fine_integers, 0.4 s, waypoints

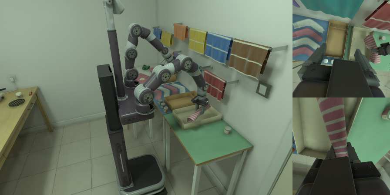R 515 -126 133, 0 0 -100, 47 -88 0, 38. L 461 186 375, 54 -1 -84, 0 -100 1, 93. Base. Camera -159 -1075 927, 22 84 -50, 96 -29 -6
51541,-12645,13274,30469,7574,73,3823,46093,18626,37487,30057,34,8846,9349,0,0,0

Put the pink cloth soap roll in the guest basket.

53066,-8981,12793,31154,4173,106,2837,46081,18645,37486,30053,32,8847,9349,8,5,-3
